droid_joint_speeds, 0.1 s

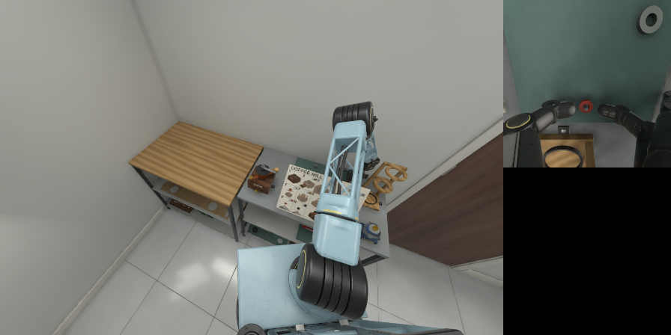R joints 22 67 -31 87 52 38 -51, 610 -507 25, 5 -2 -100, 88 -48 5, 34, tips 0 -30 158, 30 125 157, 0 27 160, -30 125 156. Torso joints 659. Base. Camera 17 197 986, 64 -5 -77, -8 -100 0

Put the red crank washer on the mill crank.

[0.00, 0.00, 0.00, 0.00, 0.00, 0.00, 0.00, 0.80, 0.000, 0.029, 0.000, 0.000, 0.000, 0.000, 0.000, -0.033, -0.002, 0.000, 0.000, 0.000, 0.000, 0.000, 0.000, 0.00]
